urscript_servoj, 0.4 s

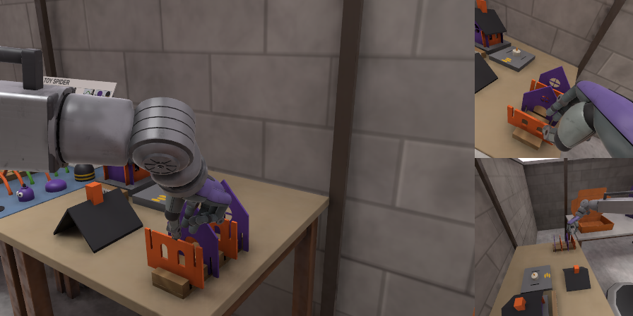R joints 74 83 192 41 -73 -52, 365 -617 904, 14 30 -95, 91 -42 0, 15, tips 15 32 122, 23 63 123, 7 62 123, -8 31 78, -18 32 71. Torso joints 673. Base. Camera -149 -780 1192, 94 14 -31, 14 -99 -1
servoj([1.2962, 1.4455, 0.192, 0.7119, -1.2796, -0.9059])
rq_move(213)
set_thumb([0.015, 0.032, 0.122])
set_index([0.023, 0.063, 0.123])
set_middle([0.007, 0.062, 0.123])
set_ring([-0.008, 0.031, 0.078])
set_little([-0.018, 0.032, 0.071])
set_torso([0.673])
set_base([0.000, 0.000, 0.0000])

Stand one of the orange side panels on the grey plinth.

servoj([1.2949, 1.4367, 0.193, 0.7129, -1.2712, -0.9121])
set_ring([-0.009, 0.031, 0.078])
set_base([0.000, 0.000, 0.0001])
